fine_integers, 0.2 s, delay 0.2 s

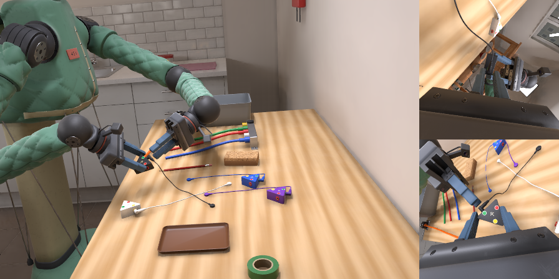R 563 -557 99, 63 48 -61, 24 -87 -43, 48. L 598 -518 111, -67 -61 -42, -12 -48 87, 19. Camera 961 -1620 524, -17 93 -32, 99 15 -8
56282,-55651,9886,-24393,-923,-9778,4788,59849,-51815,11065,20016,-5715,-6965,1851

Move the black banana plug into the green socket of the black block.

56516,-61193,9680,-26054,1639,-9827,3794,63125,-48819,13126,20009,-5711,-6971,1851
